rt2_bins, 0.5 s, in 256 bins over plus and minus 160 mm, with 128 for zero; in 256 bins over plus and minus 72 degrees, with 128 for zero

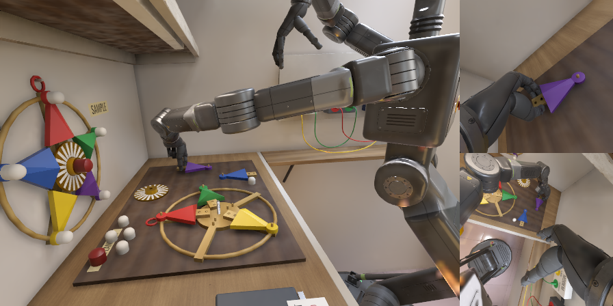R 272 155 1271, -33 -24 -91, 78 48 -41, 96, tips 15 -12 123, 21 106 124, 4 106 125, -13 107 122, -28 104 102. L 618 399 893, 0 0 -100, -75 66 0, 21, tips 15 -28 124, 24 -64 125, 6 -64 125, -10 -40 60, -21 -39 55. Base. Camera -117 823 1211, 69 -65 -31, -69 -72 -4

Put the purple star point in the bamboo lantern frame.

0 128 128 128 128 128 128 0 128 128 128 128 128 128 128 128 128 128 128 128 128 128 128 89 136 166 128 128 138 239 128 128 128 128 128 128 128 128 128 128 128 127 127 127 126 128 128 128
